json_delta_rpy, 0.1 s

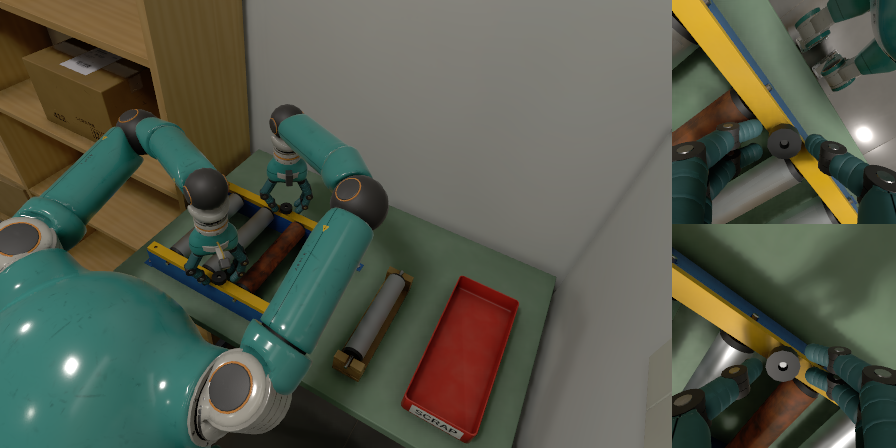R 556 6 94, 0 0 -100, 64 -77 0, 37, tips 0 -28 146, 12 26 147, -12 26 147. L 306 5 94, -1 0 -100, -79 61 0, 37, tips 0 27 145, 12 -27 147, -12 -26 146. Base. Camera -118 -433 861, 64 29 -71, 49 -87 9

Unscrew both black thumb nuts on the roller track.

{"right": {"position": {"x": -0.2, "y": -0.4, "z": -1.1}, "rotation": {"roll": 0.0, "pitch": 0.2, "yaw": -11.9}, "grip": 0.25, "thumb": {"thumb_x": 0.0, "thumb_y": 4.7, "thumb_z": 0.4}, "index": {"index_x": 0.0, "index_y": -4.1, "index_z": 0.0}, "middle": {"middle_x": 0.0, "middle_y": -3.3, "middle_z": -0.2}}, "left": {"rotation": {"roll": 0.1, "pitch": -0.3, "yaw": -11.6}, "grip": 0.26, "thumb": {"thumb_x": 0.0, "thumb_y": -3.8, "thumb_z": 0.8}, "index": {"index_x": 0.0, "index_y": 5.2, "index_z": 0.0}, "middle": {"middle_x": 0.0, "middle_y": 3.1, "middle_z": 1.0}}}
